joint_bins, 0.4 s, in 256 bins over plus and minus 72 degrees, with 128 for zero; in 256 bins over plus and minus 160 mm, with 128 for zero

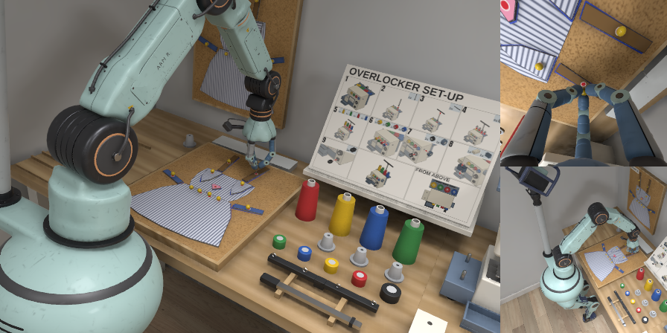R joints 7 33 100 1 35 -6, 498 -71 40, 5 -2 -100, 100 -3 5, 6, tips 0 -10 146, 10 6 146, -9 5 146. Torso joints 262. Base. Camera -525 -574 668, 78 40 -49, 50 -86 9

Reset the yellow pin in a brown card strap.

128 128 128 128 128 128 0 128 128 128 128 128 128 128 128 128 128 128 128 128
